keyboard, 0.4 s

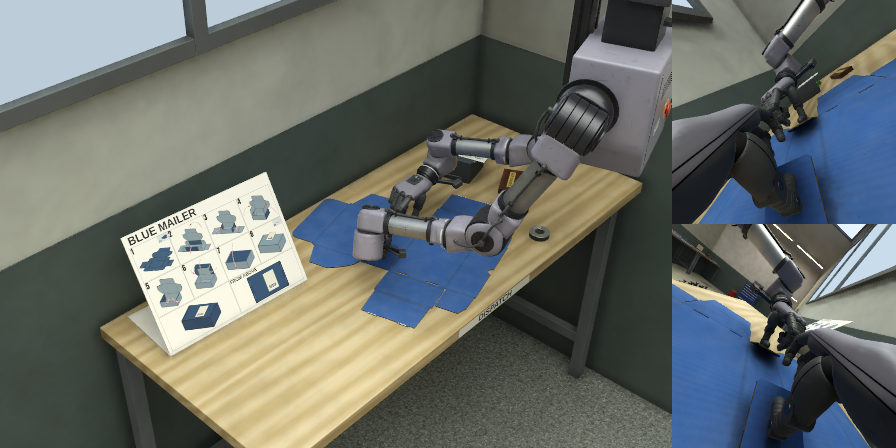R 171 1412 1999, -34 87 -36, -60 -49 -63, 28, tips 16 17 108, 24 76 110, 5 44 74, -11 40 66, -27 37 60. L 125 1413 1915, 11 87 48, -20 49 -85, 29, tips 16 -16 108, 24 -76 109, 5 -44 75, -11 -40 67, -27 -37 59. Base. Camera 1451, -1 58 82, 100 1 0

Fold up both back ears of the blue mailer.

R> w1 i1 L> f1 s1 k1
